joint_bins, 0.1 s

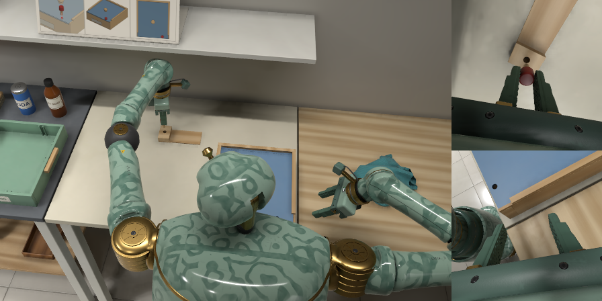R joints 89 88 -70 144 125 -67 -4, 373 -207 133, 17 59 -79, 96 -27 1, 61. L joints 108 26 -95 39 130 -110 -26, 690 316 89, -1 1 -100, -97 -25 0, 20. Torso joints 204. Base. Camera -367 -3 1213, 64 6 -77, 11 -99 2

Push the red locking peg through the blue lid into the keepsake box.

128 128 128 128 128 128 128 141 129 133 127 140 129 128 135 24 128 128 128 128
